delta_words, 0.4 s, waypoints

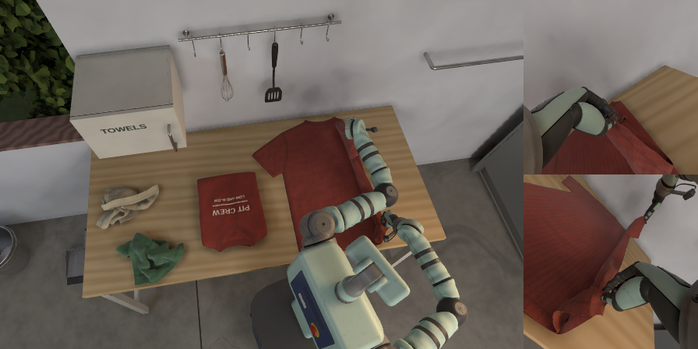R 516 1440 521, 0 100 0, -16 0 99, 0, tips 14 37 103, 17 48 105, 3 44 104. L 420 1360 935, 30 95 5, 20 -1 -98, 0, tips 9 -43 100, 17 -44 104, 1 -50 106. Base. Camera 2335, 0 89 46, 100 0 0

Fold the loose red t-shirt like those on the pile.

R left 1 down 6 away 1 tipaway 1 tipright 7t504530481i499476488m501493496 L left 9 down 13 near 1 tipaway 3 cw 2 tipright 6t509476485i499518490m502514493 B500500500
